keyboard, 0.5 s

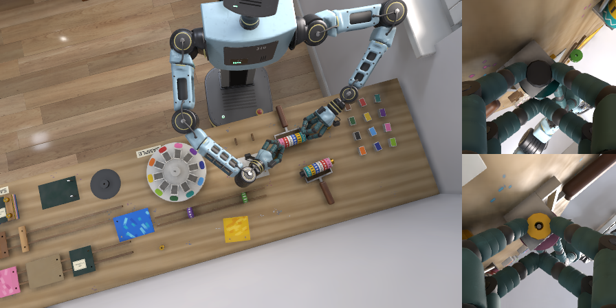R 206 1119 169, 67 45 59, -22 -65 73, 17, tips 18 -16 129, 19 17 130, -19 5 126, -19 -5 126. L 322 1120 229, -67 45 -59, 21 -65 -73, 17, tips 19 17 130, 19 -17 131, -19 -5 127, -19 7 127. Base. Camera 1164, 0 99 12, 100 0 0

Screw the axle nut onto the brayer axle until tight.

R> f1 z16 thumb 0 -26 8 index 0 38 17 middle 0 32 15 ring 0 -32 15 L> z17 thumb 0 23 5 index -1 -27 6 middle 0 -24 6 ring 0 21 7
